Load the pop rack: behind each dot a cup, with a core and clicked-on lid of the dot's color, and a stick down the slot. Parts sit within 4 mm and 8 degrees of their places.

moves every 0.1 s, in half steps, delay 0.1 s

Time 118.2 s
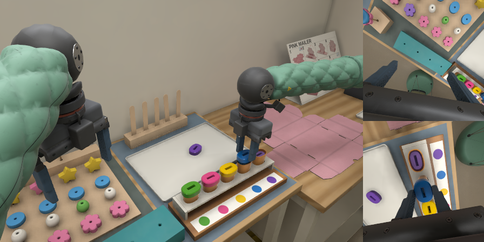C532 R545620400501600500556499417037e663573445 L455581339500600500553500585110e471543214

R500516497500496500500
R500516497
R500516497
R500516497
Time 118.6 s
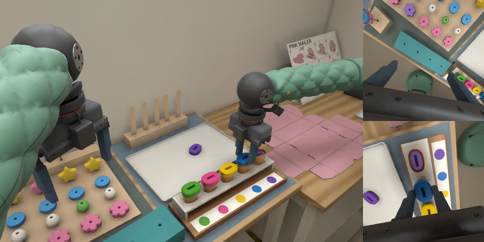C532 R545623400500600500558500418037e663575445 L455581339500600500553500585110e471543214

R500516497
R500524497
R502524499
R502522499
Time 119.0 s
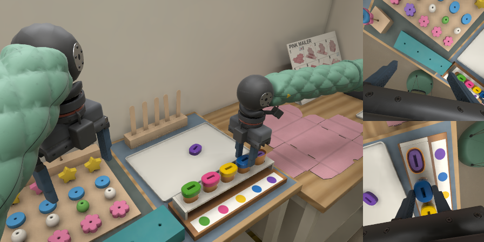C532 R545625400500600500558500418037e663576445 L455580339500600500553500585110e471543214

R502514499
R502504499
hold
hold
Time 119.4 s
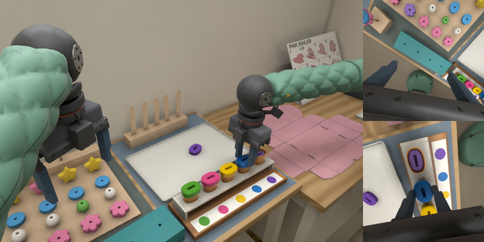C532 R545625400500600499558500418037e663576445 L455581339500600500553500585110e471544215

hold
hold
R500496497500500500500
hold
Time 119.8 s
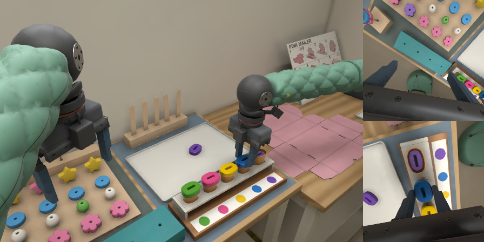C532 R545625400500600500558500418037e663576445 L455580339500600500553500585110e471544214

hold
hold
R502496496500500500516
hold
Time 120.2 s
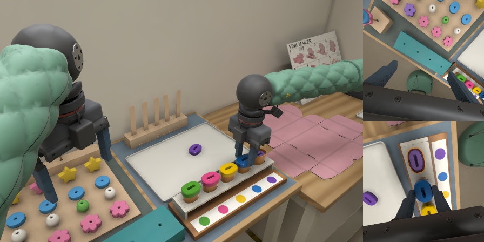C532 R545624400500600499558499418037e663576445 L455581339500600500553500585110e471543214

hold
hold
hold
R500486497503500500500
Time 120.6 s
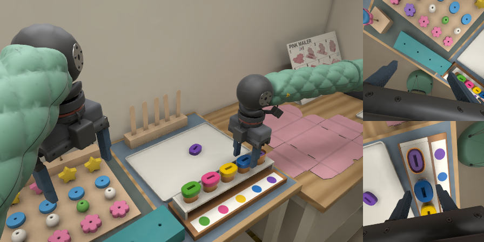C532 R545624400500600499558499418053e663576445 L455580339500600500553500585110e471543214

R500472500
R485466513500496500500
R468472534500488500500
R448490554500482500500
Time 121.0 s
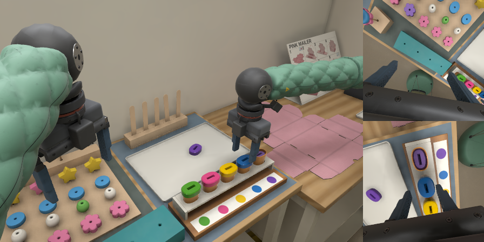C532 R543620402500600500560500420053e662574445 L455580339500600500553500585110e471543214

R437508566500478500500
R430518574500474500500
R431524575501474502500
R432530573501476502500
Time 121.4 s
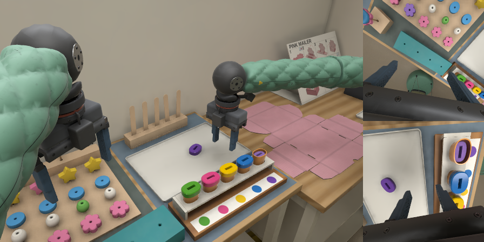C532 R530622417501600499572499431053e654574444 L455581339500600500553500585110e471543214

R433536571501476502500
R436542565503476500500
R442548560503478500500
R456546545501484502500
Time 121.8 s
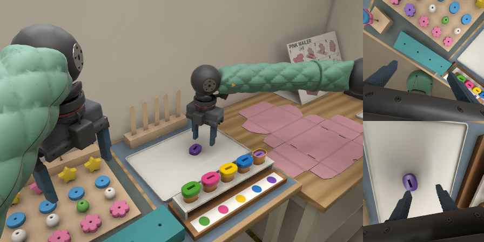C532 R516631432501600499583499444053e644577442 L455581339500600500553500585110e471543214

R475540526501490502500
R492522509
R498508501
R500498497501500502500
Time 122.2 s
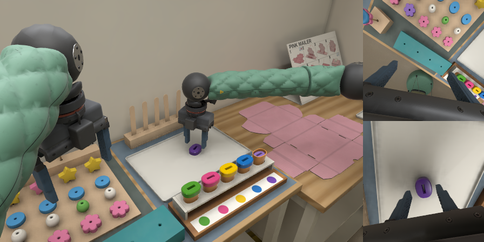C532 R511638438500600500586499449053e638580440 L455581339500600500553500585110e471543214

hold
R500496497
hold
R500500497500502500500
R502506496500506500500
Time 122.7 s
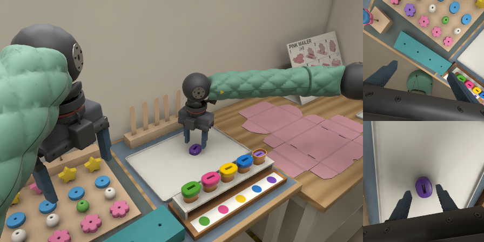C532 R511638437500600500586500449053e638580440 L455581339500600500553500585110e471543214

R502512496500508500500
R502516496e482508493
R500514497
R500506497
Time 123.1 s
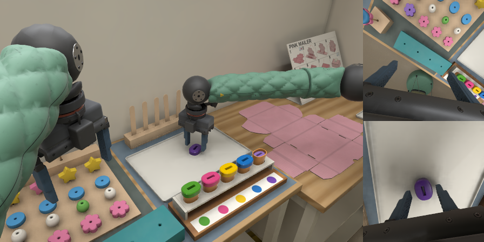C532 R511641437500600500584500446053e639581440 L455581339500600500553500585110e471543214

hold
R500498497
R500496497501500502477
hold
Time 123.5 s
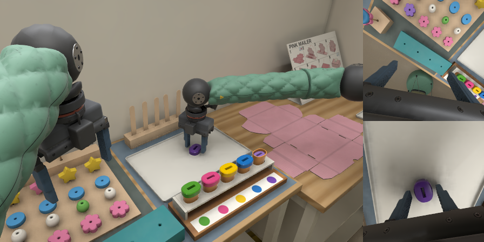C532 R511643437500600500584500446053e638581440 L455581339500600500553500585110e471543214

hold
hold
hold
hold
R502490499500500500490
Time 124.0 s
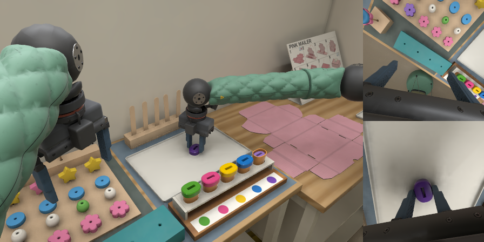C532 R511643437499600500584501446038e639581440 L455581339500600500553500585110e471543214

R502472499
R511452492500504500500
R531436477500508500500
R556434464502512499500
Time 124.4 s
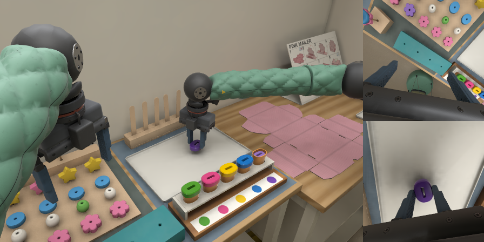C532 R512636436499600500583501445037e640579441 L455581339500600500553500585110e471543214

R575438457499516498500
R585446450499520498500
R588456448499520498500
R590462444499522498500
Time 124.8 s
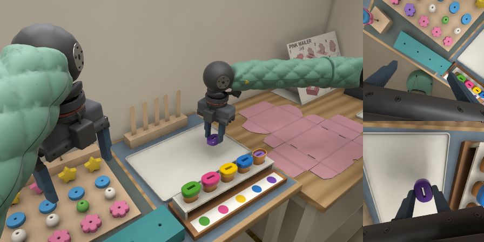C532 R528625427499600500576501435037e652575444 L455580339500600500553500585110e471543214

R591466445499522498500
R591470445500522500500
R593478444500522500500e562488504
R585490447499520498500
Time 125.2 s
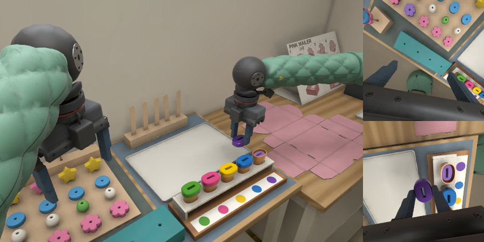C532 R547619416499600501565501424037e668572446 L455581339500600500553500585110e471543214

R562504462499514498500
R537512476499508498500
R516508488
hold
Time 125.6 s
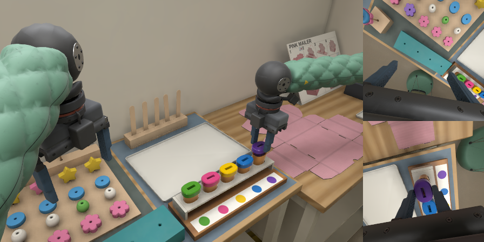C532 R558620409500600500558500418037e679571446 L455580339500600500553500585110e471544214

hold
hold
R502502496
R500510497
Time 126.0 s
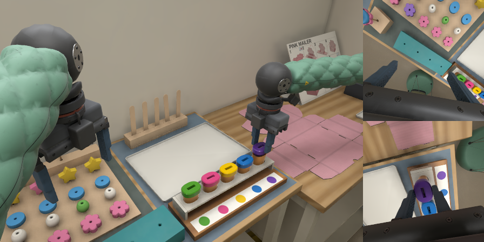C532 R558620409500600500558500418037e679571446 L455581339500600500553500585110e471544214

R500516497
R502516499
R502516499
R500516497
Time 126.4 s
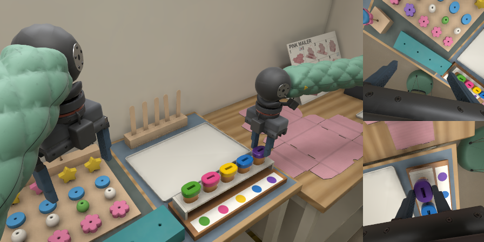C532 R558624409500600500558500418037e680572445 L455581339500600500553500585110e471544214

R500518497
R500524497
R502524499
R502522499
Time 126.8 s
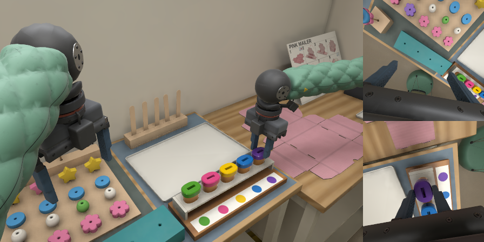C532 R558625409499600500558501418037e680573445 L455580338500600500553500585110e471543214

R502514499
R503504498
hold
R503502498
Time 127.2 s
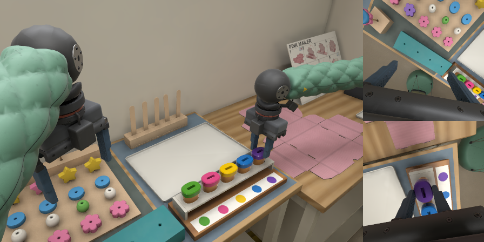C532 R558625409500600500558500418037e679573445 L455581339500600500553500585110e471544215

hold
hold
R502496496500500500500
hold
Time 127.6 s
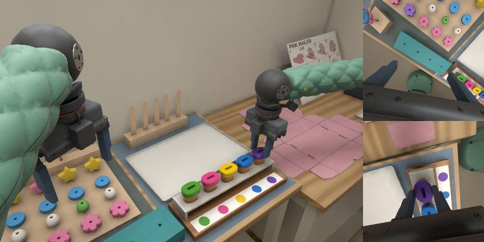C532 R558625409500600500558500418037e680573445 L455581339500600500553500585110e471544214

hold
hold
R500496497500500500516
hold
hold
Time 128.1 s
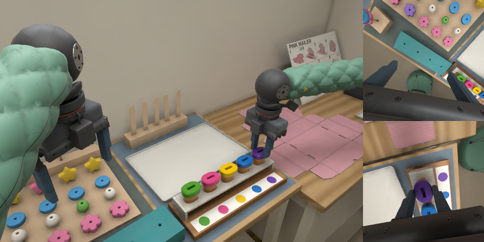C532 R558624409500600500558500418037e680573445 L455581339500600500553500585110e471544214

hold
hold
R500482497
R499464498502498499500
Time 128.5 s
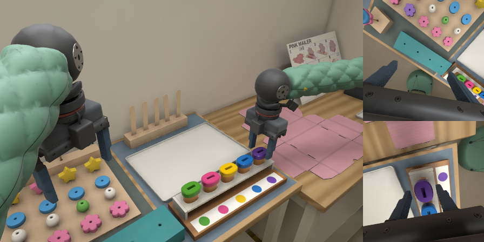C532 R558624409500600499558500418053e680573445 L455580339500600500553500585110e471543214

R478448507502490499500
R451440518503478498500
R429444525503468498500
R417452529505462496481
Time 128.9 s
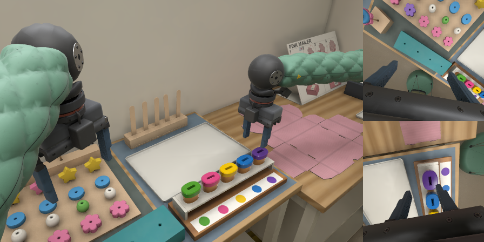C532 R551614412501600501566500425053e674571446 L455580339500600500553500585110e471544214

R412462532505460496500
R415466533505460496500
R415468533506460498500
R414472531506460498500e406484487
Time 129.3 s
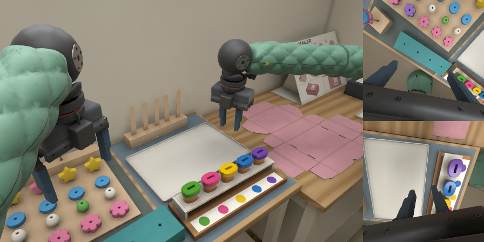C532 R533607420503600504585500447034e657569445 L455581339500600500553500585110e471544214

R412474532506460498500
R414476531504460499500
R412478532506460501500
R412480532507462500500
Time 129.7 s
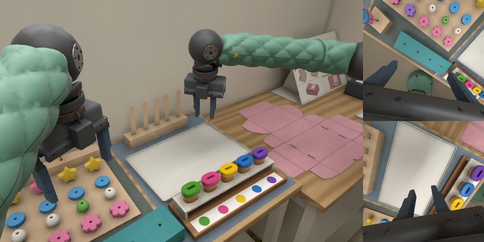C532 R514602427503600508597499474034e640565443 L455581339500600500553500585110e471543214

R414484531507462500500
R411482531507460502500
R412484532507460502500
R411486534507460502500
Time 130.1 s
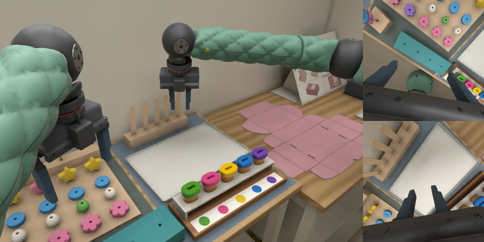C532 R496599435500599512600500502034e624561438 L455581339500600500553500585110e471543214

R412490532507460502500
R412492532507460502500
R411494534507460502500
R412496532505460504500
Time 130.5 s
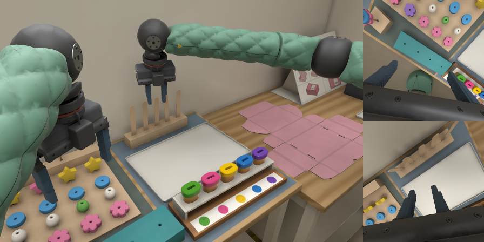C532 R477597442496599515595500531034e608558432 L455581339500600500553500585110e471543214

R411506531505460504500
R418514531506462505500
R435520523505470504500
R461524514502482503500
